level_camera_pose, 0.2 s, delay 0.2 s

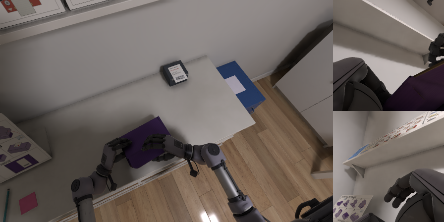R -67 667 119, -90 40 -15, -42 -78 45, 64, tips 15 7 125, 24 86 125, 5 86 125, -14 86 122, -36 86 109. L -171 730 177, 69 33 65, 12 83 -55, 2, tips 18 -30 124, 20 -47 125, 5 -47 125, -11 -47 120, -28 -49 109. Base. Camera 1662, 0 91 42, 100 0 0
R483667280410540485458422545064t500500500i500500500m500500500r500500500l500500500 L457683294569533565512583445002t500500500i500500500m500500500r500500500l500500500 B500500500

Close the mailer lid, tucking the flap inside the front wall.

R485664277410541484457423547061t499502499i500501500r500500499 L458684294569534564512582444000t505468486i499513494m500512493r500504498l500502500
